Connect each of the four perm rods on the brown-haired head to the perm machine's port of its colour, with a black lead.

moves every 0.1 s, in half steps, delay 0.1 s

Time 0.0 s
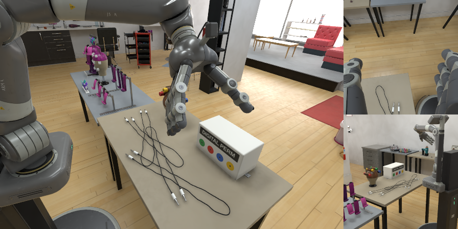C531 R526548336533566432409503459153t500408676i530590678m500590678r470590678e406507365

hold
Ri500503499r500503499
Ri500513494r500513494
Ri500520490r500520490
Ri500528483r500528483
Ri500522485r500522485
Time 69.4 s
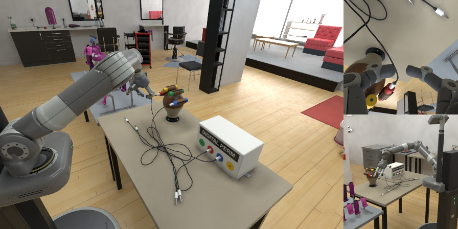C531 R462630516516595527412502547019t500478658i530624657m500520660r470623659e456548402

R480534450491442499500e525518457
R483538451489444504500e524522466
R482540453487446506500e523526475
R482544453488444508500e524532477
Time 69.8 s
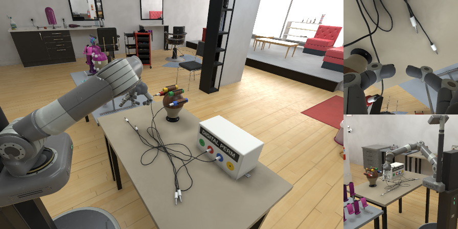C531 R458638505506597525400504505019t500478658i530624657m500520660r470623659e461551392

R483546451489444510500e524538479
R484548448491448511500
R482550449495454510500
R485546457498472505500
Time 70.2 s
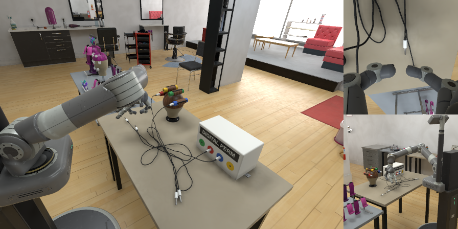C531 R453649494490598517406496465019t500478658i530624657m500520660r470623659e466559387

R489536468
R493520481
hold
R500500500
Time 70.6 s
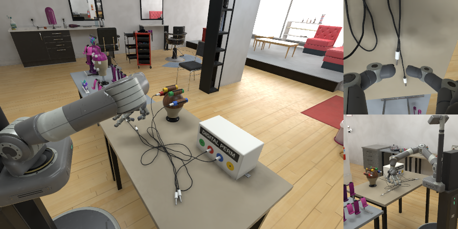C531 R451655488488598515410495458019t500478658i530624657m500520660r470623659e468562382

hold
R501502502
R501520502500498500500
R501540502
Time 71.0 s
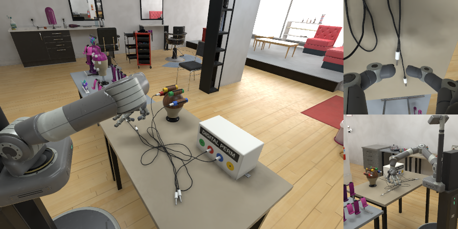C531 R451656488488598515410495458019t500478658i530624657m500520660r470623659e468562382

R501558504500498500500e512536511
R501566504500498500500e515542512
R501560502e511536513
R501546502
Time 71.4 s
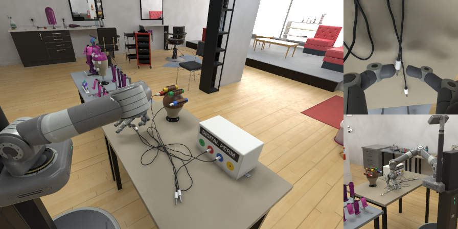C531 R452667489487598515410495456019t500478658i530624657m500520660r470623659e471569385

R500536500
R501528497
R499522498
R500516500
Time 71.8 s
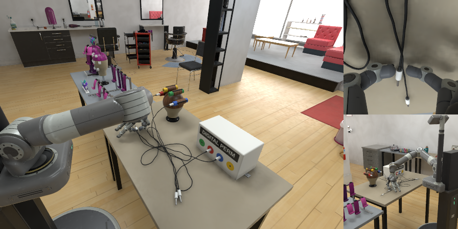C531 R452676489487598515410495456019t500478658i530624657m500520660r470623659e472573387

R500512500
R500508500
R500504500500498500500
Rt500500501
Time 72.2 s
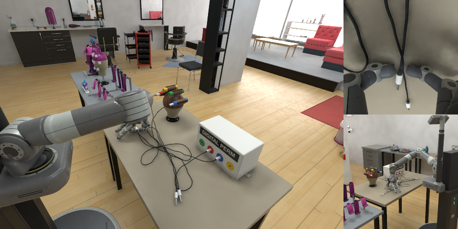C531 R452678489487598515410495456018t500478657i530624657m500520660r470623659e472574387

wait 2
R497504499t500504501m500495500r500502498
hold
Rm500495500
Rt500503501m500495500
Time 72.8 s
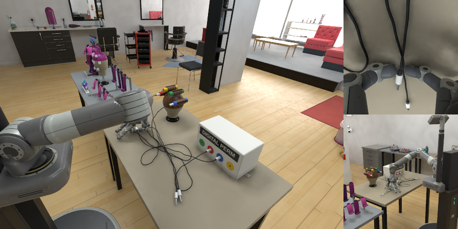C531 R452678489487598515411495455012t500481657i530624657m500517660r470622659e472574388

Rm500495500
Rt500503501m500495500
Rt500503501m500495500
Rt500503501m500495500
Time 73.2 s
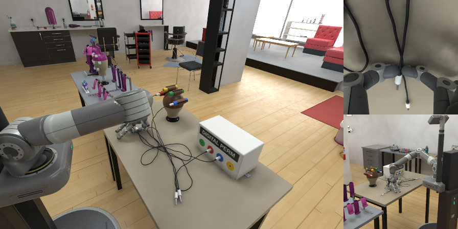C531 R452678489487598515411495455004t500484657i530624657m500511660r470622659e472574388

Rt500499501m500495500
Rt500502499i500500501m500494497r500502498
R500500500i500497503r500501499
R500492500t500503499i500495504r500499500
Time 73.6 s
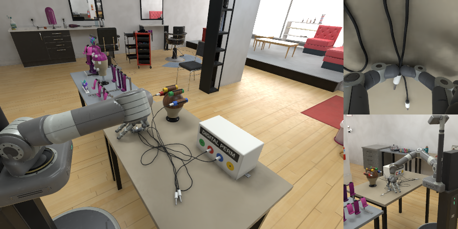C531 R452678489487598515411495455000t500485658i530625657m500509661r470622660e472574388

R500478500i500494505
R500464500i500495504m500495497r500500499e497486492
R500456500i500496504r500502498e496482489
R500452500i500496503r500503498e494476489
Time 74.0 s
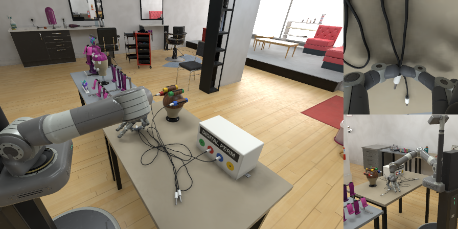C531 R452674489487598515411495455000t500486658i530619662m500508660r470616664e472572387

R500460500
Ri500499500
R500498500i500499501r500502498
hold
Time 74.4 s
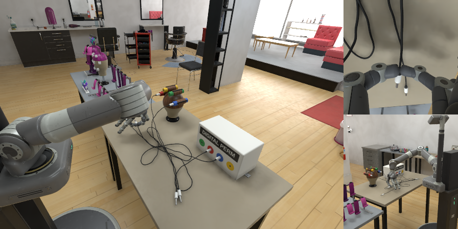C531 R452666489487598515411495455000t500486658i530615665m500508660r470617664e471568385

hold
R507482485
R517464469500502500500
R527450450501510496500i500501499
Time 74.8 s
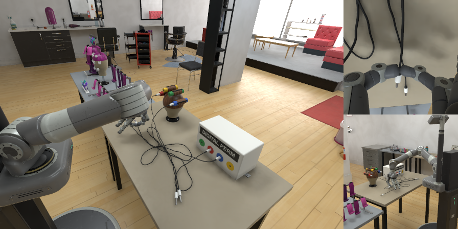C531 R452666488487598514411495455000t500486658i530614666m500508660r470614666e470567384

R532444440500518494500e485454431
R538444438501526489500i500500499e477448428
R540450439502530482500e468442433
R539458442504530480500r500505496e466446438
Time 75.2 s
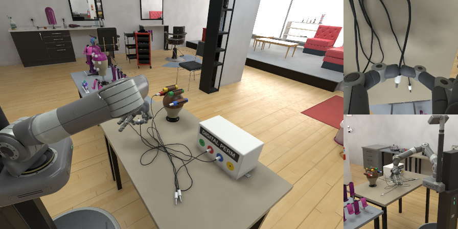C531 R459653476494598517406500467000t500486658i530614665m500508660r470614666e467557370

R541464446504528482500i500502499r500506495
R544472449506528481500
R544478449506528481500i500502499
R544480451507530483500r500505496
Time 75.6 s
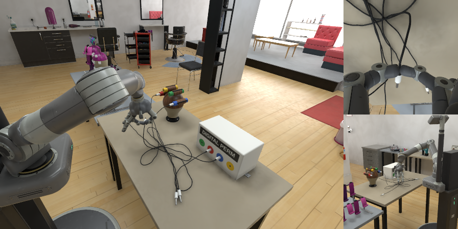C531 R469645464513597520402515490000t500486658i530616664m500508660r470615665e459546356

R549484451509530484500e471478453
R553488450513530487500e476490449
R556490447512532492500i500501499e476494449
R558492446512532498500r500502498e480502450
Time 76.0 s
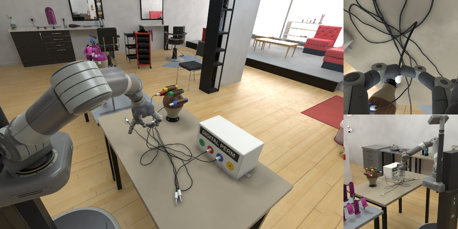C531 R480642453529593522404526514000t500486658i530616664m500508660r470618663e452541346

R560496447513532502500e487512450
R565500448513532506500e494520453
R565506450510530511500
R565514456510528516500
